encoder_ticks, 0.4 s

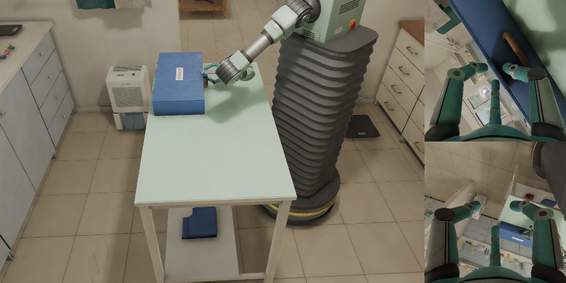R joints 83 57 -54 142 137 -127 2, 380 -224 1204, 34 13 -93, -56 82 -9, 60, tips 0 -38 147, 33 19 147, -33 19 147. L joints 20 58 -77 118 -9 -103 144, 444 382 931, 88 39 -26, -24 -10 -97, 32, tips 0 24 146, 21 -12 146, -21 -12 146. Torso joints 501. Base. Camera -805 1390 1855, 57 -48 -66, -65 -76 -1
2992,2697,1431,3668,3608,602,2076,60,0,-38,147,33,19,147,-33,19,147,2278,2707,1174,3388,1942,872,3692,32,0,24,146,21,-12,146,-21,-12,146,501,0,0,2048

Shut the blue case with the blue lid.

2992,2697,1431,3668,3608,602,2076,60,0,-38,147,33,19,146,-33,19,147,2264,2701,1178,3401,1941,852,3692,32,0,24,146,20,-12,146,-21,-12,147,501,0,0,2048
